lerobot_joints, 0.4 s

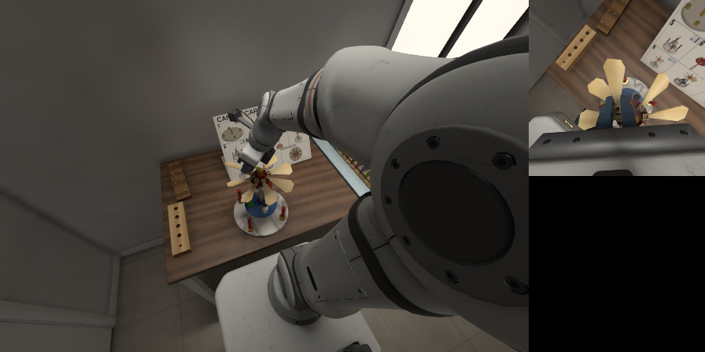R joints 7 -14 138 26 45 112, 381 33 287, 25 28 -93, 71 -71 -2, 11. Torso joints 522. Base. Camera -5 123 728, 59 -22 -78, -36 -93 0
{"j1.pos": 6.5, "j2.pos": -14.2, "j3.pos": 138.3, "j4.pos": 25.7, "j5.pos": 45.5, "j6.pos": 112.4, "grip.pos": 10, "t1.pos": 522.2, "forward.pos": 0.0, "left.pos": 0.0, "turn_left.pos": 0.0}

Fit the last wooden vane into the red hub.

{"j1.pos": 9.5, "j2.pos": -10.1, "j3.pos": 137.6, "j4.pos": 27.8, "j5.pos": 43.0, "j6.pos": 106.8, "grip.pos": 6, "t1.pos": 522.2, "forward.pos": 0.2, "left.pos": 0.0, "turn_left.pos": 0.0}
